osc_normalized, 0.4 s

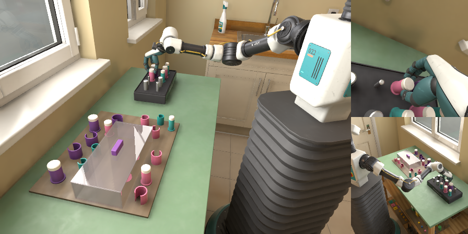R 454 -656 109, -1 0 -100, 67 -74 -1, 24, tips 15 26 125, 24 65 125, 6 64 126, -10 42 56, -22 42 51. Base. Camera 673 548 616, -24 -80 -55, -96 26 5

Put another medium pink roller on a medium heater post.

[0.000, 0.001, 0.080, 0.001, 0.001, -0.014, 0.18, -0.001, -0.058, 0.005, 0.002, 0.066, 0.004, 0.000, 0.079, 0.002, 0.001, -0.014, 0.016, 0.000, -0.010, 0.011, 0.000, 0.000, 0.000]
